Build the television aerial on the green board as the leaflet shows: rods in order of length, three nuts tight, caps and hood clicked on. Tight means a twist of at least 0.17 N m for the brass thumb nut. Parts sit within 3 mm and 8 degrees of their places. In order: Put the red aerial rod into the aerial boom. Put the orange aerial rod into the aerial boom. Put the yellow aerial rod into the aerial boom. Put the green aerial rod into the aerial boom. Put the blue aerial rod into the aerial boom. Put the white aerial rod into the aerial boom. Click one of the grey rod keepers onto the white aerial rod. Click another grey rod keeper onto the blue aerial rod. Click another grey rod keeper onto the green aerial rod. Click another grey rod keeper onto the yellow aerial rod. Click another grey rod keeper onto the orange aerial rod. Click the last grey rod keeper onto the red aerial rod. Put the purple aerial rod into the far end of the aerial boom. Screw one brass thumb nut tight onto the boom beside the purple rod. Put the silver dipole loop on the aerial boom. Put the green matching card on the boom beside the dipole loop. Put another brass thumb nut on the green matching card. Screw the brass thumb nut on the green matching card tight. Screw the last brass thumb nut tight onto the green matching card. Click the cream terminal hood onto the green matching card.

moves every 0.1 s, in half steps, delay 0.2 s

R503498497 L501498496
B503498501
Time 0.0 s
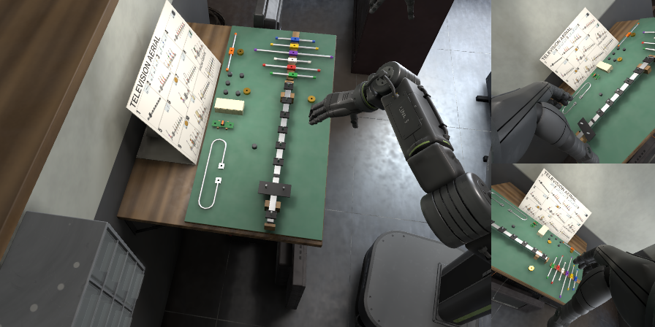C561 R589689469500600500405500531080t513490603i518589604m503590605r489590602l476588586e684662470 L547705396500600500595500469080t513510603i518411604m503410605r489410602l476412586e579651313

B510492504
R498500500 B519484509
L497504505 B529476513
B537470516
B543465519
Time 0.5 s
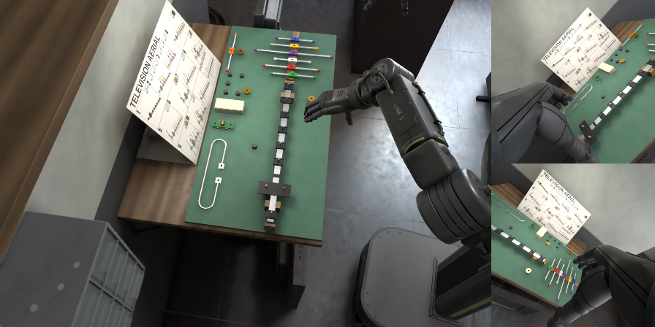C561 R583688473500600500404500529080t513490603i518589604m503590605r489590602l476588586e679662475 L542704398500600501596500471080t513510603i518411604m503410605r489410602l476412586e576651316

B547462521
B549461522
B548461522
B546463521
B542466519
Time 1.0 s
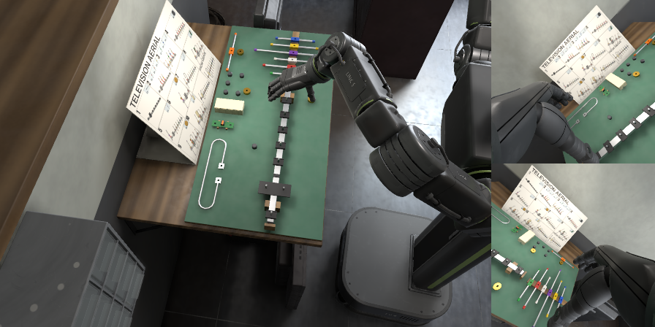C561 R555689494500600500402500522080t513490603i518589604m503590605r489590602l476588586e653662501 L520705417500600500598500478080t513510603i518411604m503410605r489410602l476412586e562651335

B536471516
B528477512
B519485508
B509493504
hold
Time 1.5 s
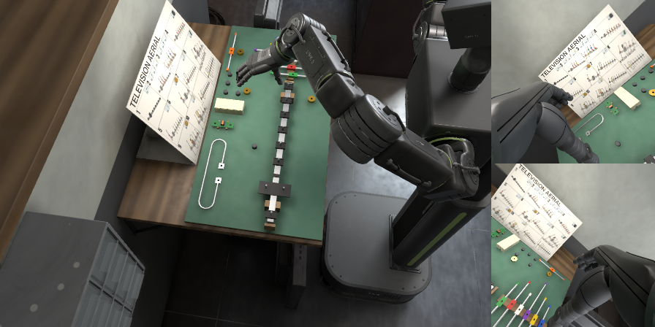C561 R532689508500600500401500516080t513490603i518589604m503590605r489590602l476588586e628662522 L502705429500600500599500484080t513510603i518411604m503410605r489410602l476412586e549651350

hold
L502498499
hold
hold
hold
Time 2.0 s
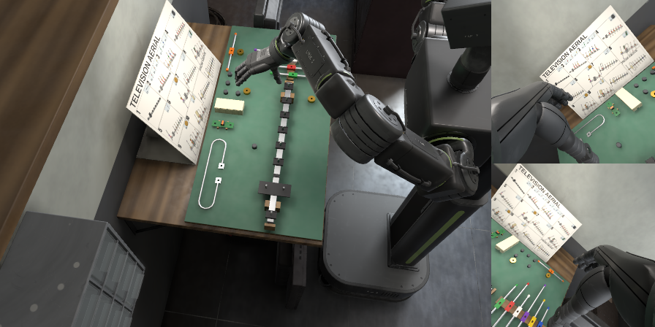C561 R532688507500600500401500515080t513490603i518589604m503590605r489590602l476588586e625662524 L502704428500600500599500485080t513510603i518411604m503410605r489410602l476412586e547651352

hold
hold
hold
hold
hold
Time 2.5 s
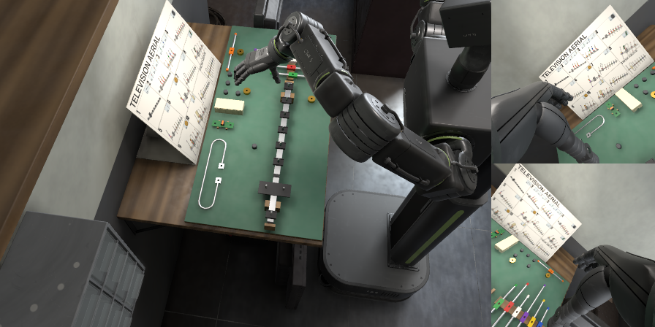C561 R531689508500600500401500515080t513490603i518589604m503590605r489590602l476588586e625662524 L502704429500600500599500485080t513510603i518411604m503410605r489410602l476412586e547651352

hold
Rr500497501
Ri501500500m501500500r500480500l501490505
Ri502500500r501451484l504464503
Rm502500500r502449462l506447484
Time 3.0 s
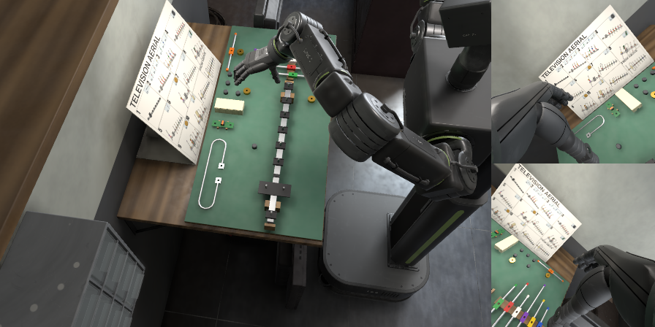C561 R531689508500600500401500515080t513490603i518589604m503590605r489588603l476588586e625662524 L501705429500600500599500485080t513510603i518411604m503410605r489410602l476412586e547651352

Rr502468457l505458462
Rr501490472l502482463
Rl501498481
Rr500500498
Rr500500498l500500498
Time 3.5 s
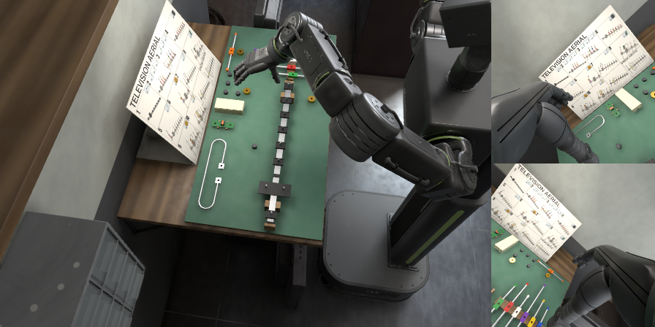C561 R531689508500600500401500516080t513490603i520589604m505590605r491533560l482532554e625662524 L501705429500600500599500485080t513510603i518411604m503410605r489410602l476412586e547651352

R506500501
R510504511r500500498e507506504
R517508525499498498500l500500498e515512506
R526514537e521518507
R534522547497496495500r500501499e528526511
R539532552495492495500e534534514
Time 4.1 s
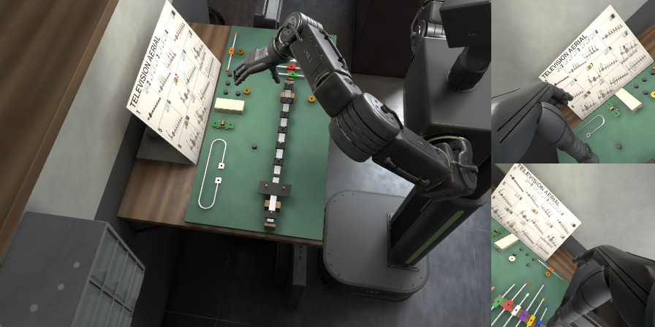C561 R532690510501600500401501515080t513489603i520589604m505590605r491533557l482533551e627663525 L501705429500600500599500485080t513510603i518411604m503410605r489410602l476412586e547651352

R542542555493488494500e535542517
R543554553491484496500e535554519
R542566547489480495500e530562520
R537578536489472495500e522568520
R528586521486464497500e511574521
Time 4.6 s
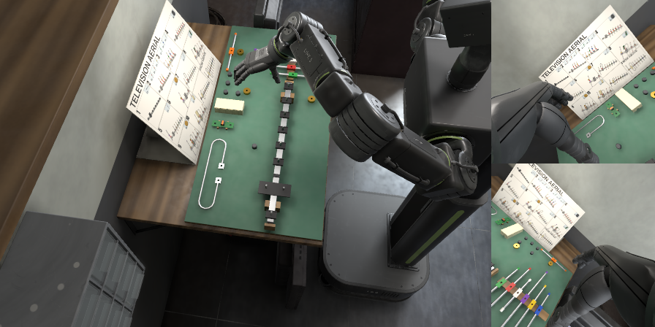C561 R541698523504600495400504508080t513489603i520589604m505590605r491534556l482533550e635673528 L501705429500600500599500485080t513510603i518411604m503410605r489410602l476412586e547651352

R518592504486458499500e497578522
R506594485487452501500e487582521
R493592468489444504500e473578520
R483586453490438506500e458568519
R477578441492436508500e447558516
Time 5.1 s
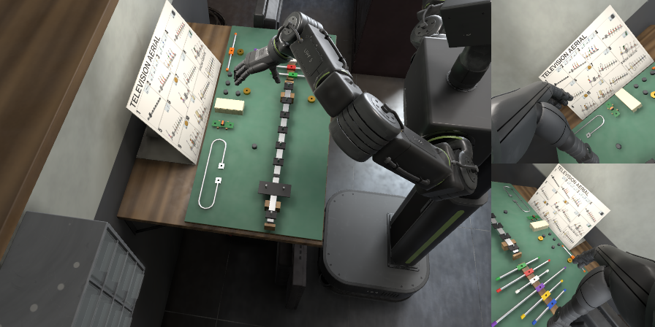C561 R546718527508599485402505479080t513489603i520589604m505590605r491534556l482533550e637689533 L501705429500600500599500485080t513510603i518411604m503410605r489410602l476412586e547651352

R471568431495434511500
R470558429499434512500
R471546431503434515500e435520505 Le497502503
R476536437505438514500e436506501
R477528441507438514500e436488499 Le496500501
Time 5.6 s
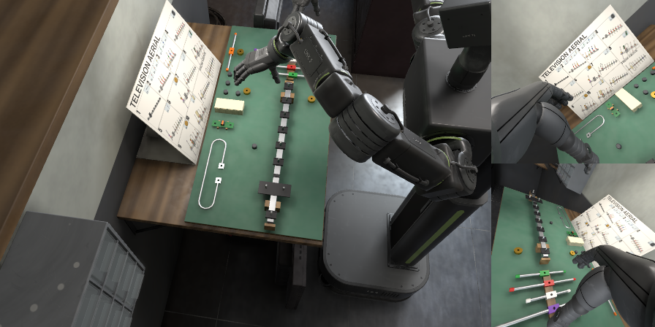C561 R541736514509598484425496434080t513489603i520589604m505590605r491534556l482533550e626702536 L501705429500600500599500485080t513510603i518411604m503410605r489410602l476412586e547652352

R481524450509442513500e439480498 Le498500500
R486516464510452511500e450476494
R492512473510458511500e460476495
R496508481510466509500e466476494
R498504489509472506500e477474494
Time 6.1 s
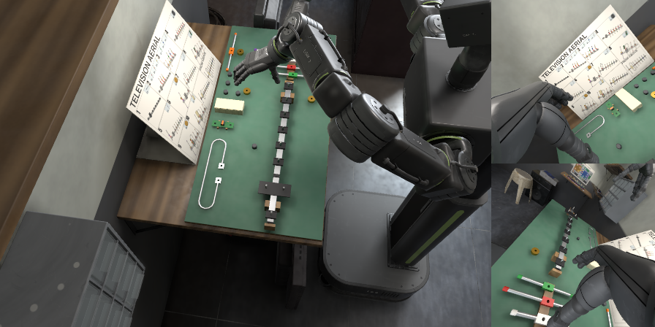C561 R535743503505600493462495407080t513489603i520589604m505590605r491534556l482533550e613701536 L501705429500600500599500485080t513510603i518411604m503410605r489410602l476412586e546651352

R499502494507480506500e481478495
R499500496505486503500
R501498496503492503500
R503498497502496500500
hold
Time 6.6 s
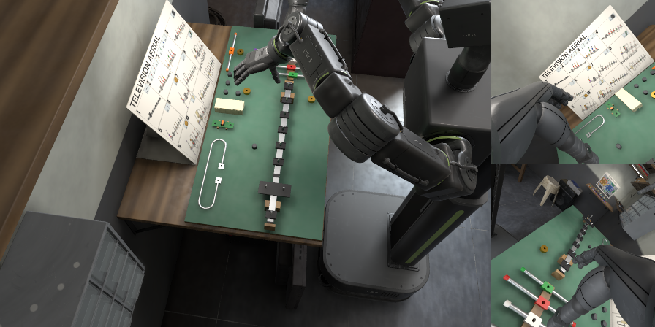C561 R534744501500600499483499401080t513489603i520589604m505590605r491534556l482533550e608696535 L501704429500600500599500485080t513510603i518411604m503410605r489410602l476412586e547651352

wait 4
R503498497
hold
hold
R503498497
L503500497
L504502493503504495500
L508506485505510487500
L509512478509516478500e471540456
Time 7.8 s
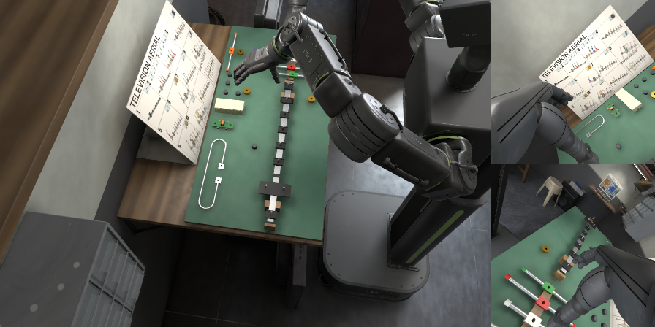C561 R534744500500600500485500401080t513489603i520589604m505590605r491534556l482533550e608696535 L501705429500600500599500485080t513510603i518411604m503410605r489410602l476412586e547651352

L508514465513522470500e462562435
R501498496 L508516450520526466500e460582417
L504516431527532465500e467598398
L501516410533534467500e479614382
L495518384538534472500e498624372
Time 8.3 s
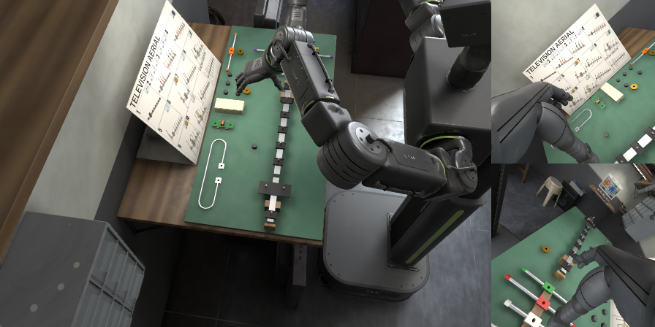C561 R534744500500600500485500401080t513489603i520589604m505590605r491534556l482533550e608696535 L504707424518598507594485471080t513510603i518411604m503410605r489410602l476412586e541661340

L491520356540532479500e522634363
L489524329542528487500e552634360
L493528305541524500500e584620362
L505530287535518510500e614598369
Re496498499 L522528279526512521500e637572381
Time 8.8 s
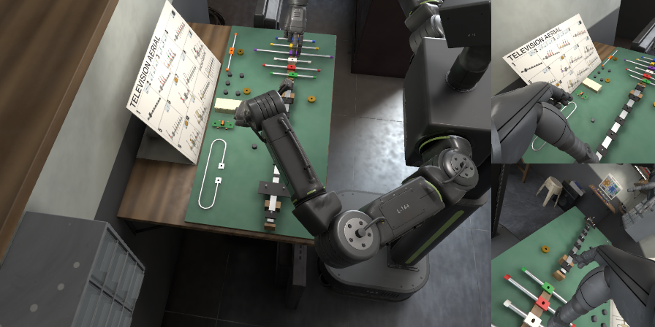C561 R534744500500600500485500401080t513489603i520589604m505590605r491534556l482533550e608696535 L503711397540587527580481443080t513510603i518411604m503410605r489410602l476412586e543689310

Re496494499 L540522279512508528500e654540399
L556510291500506535500e659504419
L567494313487508538500e656476443
Re497496497 L575480339477510538500e642450464
L575468368469514534500e625430483
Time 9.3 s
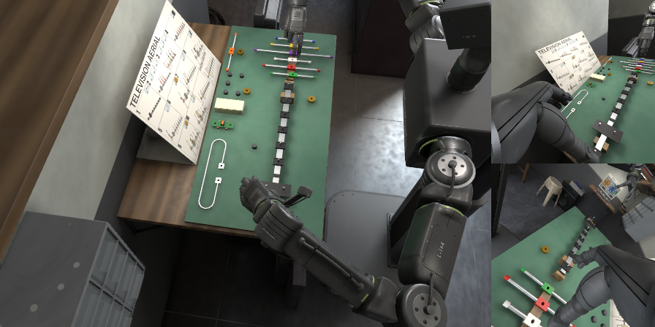C561 R534744500500600500485500401080t513489603i520589604m505590605r491534556l482533550e608695535 L508717349529588539575505434080t513510603i518411604m503410605r489410602l476412586e575703284

L569458399464516529500e605416498
L558454430463518524500e580414511
L548454452465520518500e558424516
L536462470470518513500e541436518
L525472481477514509500e527452515
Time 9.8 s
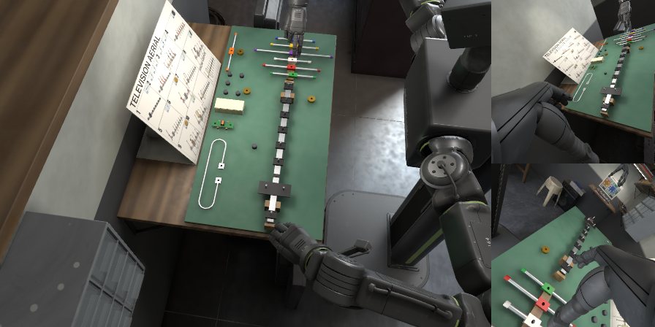C561 R535744500500600500485500401080t513489603i520589604m505590605r491534556l482533550e607695535 L523710319506598516566508425080t513510603i518411604m503410605r489410602l476412586e604688280

L514484491486508505500e514472510
L509492496e505486505
hold
hold
L502498500
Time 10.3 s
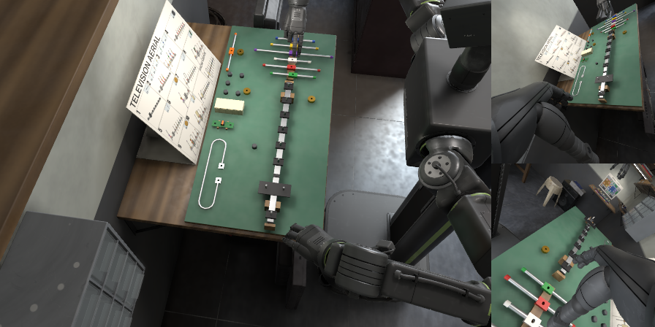C561 R534744500500600500485500401080t513489603i520589604m505590605r491534556l482533550e607695535 L528705315500600500558500418080t513510603i518411604m503410605r489410602l476412586e610678283

hold
R498500501t500503501i500494501m500497500
R481506504t500509501i500488501m500491500
R468518507t500512501i500486501m500488500
R470544507t500512500i500488500m500488500
R480564506t500511500i500489500m500488500
R491570502t500512500i500489500m500488500
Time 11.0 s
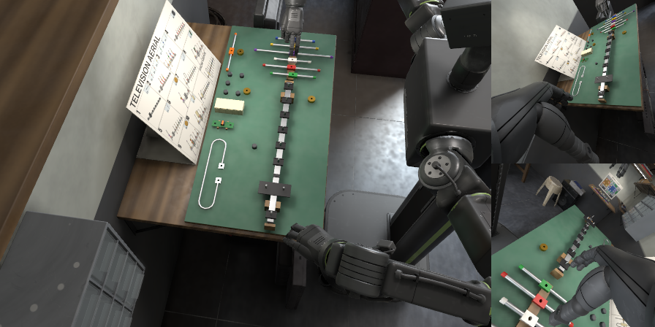C561 R531745501500600500485500401069t513498605i520578606m505582605r491534556l482533550e604695534 L528705315500600500558500418080t513510603i518411604m503410605r489410602l476412586e610678283

R498564501t500514500i500489500m500488500
R502554500t500512500i500489500m500488500e488506497
R502542500t500510500i500494500m500489500
R502524499t500503500i500496500m500495500
R502508499500500502500t500503500m500497500
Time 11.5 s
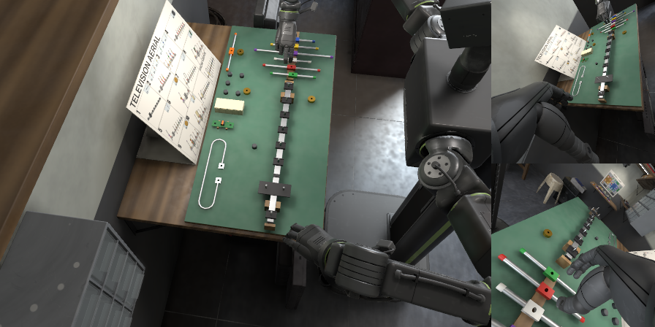C561 R528760501501600500485500401033t513516605i520560606m505563605r491534556l482533550e599698533 L528705315500600500558500418080t513510603i518411604m503410605r489410602l476412586e610678283

R502500500t500504499i500496499m500497499r500500499
Rt501515496i499492498m500492497r500500498l500500498
Rt500504499i500498499m500498499r500500499l501500500
Rt500498501i500503501m500502501
Rr500500501l500500501
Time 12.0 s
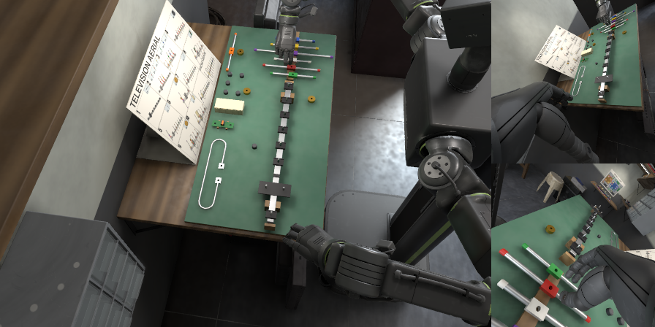C561 R528763501500600500485500401016t513525604i519553605m505554604r491534555l482533549e599698533 L528705315500600500558500418080t513510603i518411604m503410605r489410602l476412586e610678283

hold
hold
Rt500499500
R503500503
hold
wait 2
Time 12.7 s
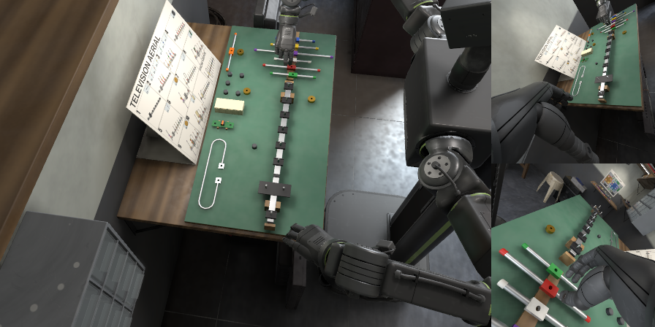C561 R528763501500600500485500401020t513523604i519556606m505556605r492534556l482533550e599698533 L528705315500600500558500418080t513510603i518411604m503410605r489410602l476412586e610678283

R506512499
R513526499
R513536499
R509538498
R504532499
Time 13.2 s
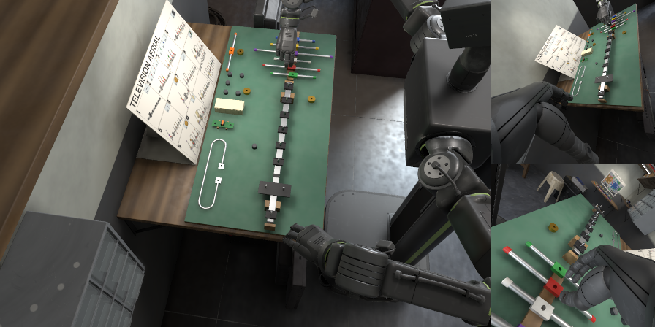C561 R529766502500600500485500401020t513523604i519556606m505556605r492534556l482533550e599699533 L528705315500600500558500418080t513510603i518411604m503410605r489410602l476412586e610678283

R502524499e494516501
R502514500
hold
hold
Rt500503500i501496500m500497500
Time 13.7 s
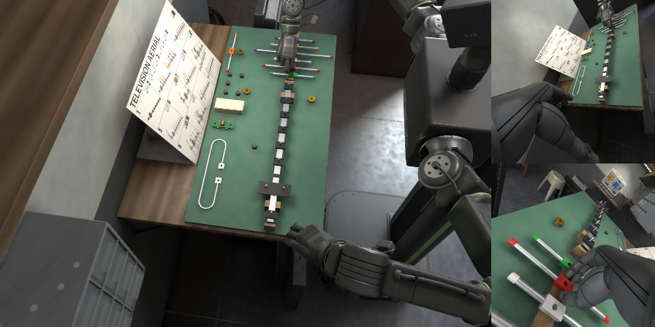C561 R530772502500600500485500401020t513523604i519556606m505556605r492534556l482533550e599702533 L528705315500600500558500418080t513510603i518411604m503410605r489410602l476412586e610678283

Rt500505500i501494500m500495500
Rm500495500
Rt500504499i499496499m500498499
Rt502519493i498490496m499491496r500500498l501500499
Rt504532484i497483493m499485492l501500498
R502494499t505534482i497483492m499484492r500500497
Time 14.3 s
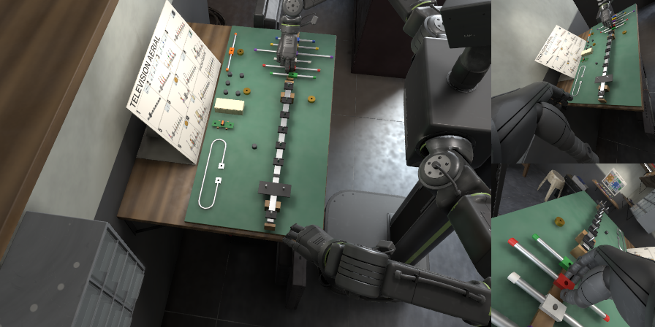C561 R530772501500600500485500401013t513526605i520552606m505552606r492534556l482533550e599702533 L528705315500600500558500418080t513510603i518411604m503410605r489410602l476412586e610678283

R501470494i497482492l501500498
R499444485t504532484m499484492r500500498l501500498
R496432458t504530485i496483493m499485492r500500498
R491436426t504527488i495487495m498487494r500500498l500500498
R487452400500500498500t504521491i496491496m497490495r500500498l500500498
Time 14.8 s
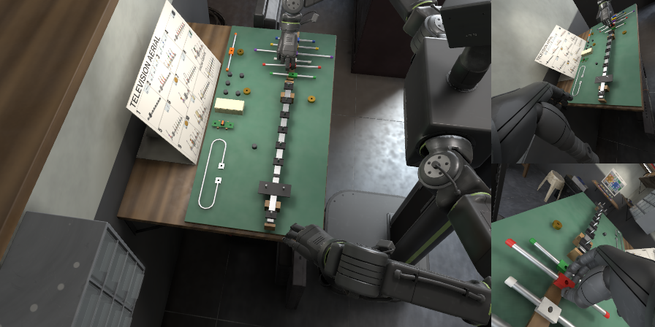C561 R530768501500600500485500401010t513528604i523550605m506551605r492533552l483533547e600701534 L528705315500600500558500418080t513510603i518411604m503410605r489410602l476412586e610678283

R482468387t504518493i499491497m499492496r500500498e451474482
R483484381t503516494i498492497m500493497r500500498l500501498
R484492379t503515495r500501498
R484496379t502517494i498490497m499491497
R484498379t503521492i498489496m499490496l500501499e425480460
